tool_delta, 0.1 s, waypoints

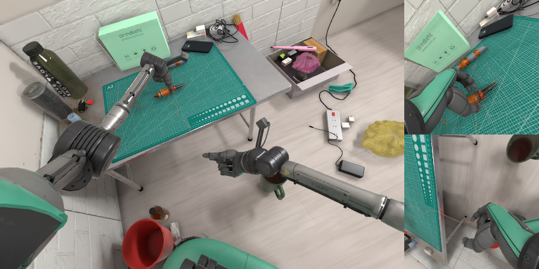R -71 567 246, -97 16 20, 21 95 22, 29, tips 15 17 124, 15 78 126, 6 44 73, -10 41 64, -22 40 58. L -238 558 586, -2 100 0, 32 0 -95, 35, tips 16 -17 125, 25 -68 126, 6 -67 126, -10 -42 57, -22 -41 51. Camera 597, -15 85 50, 99 17 0

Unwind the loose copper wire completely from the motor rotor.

R502495488500501500501t500499500i500500500m500500501r500500500l500500500 L499501484500500500517t500508500i499487500m500487500r500502503l501502505
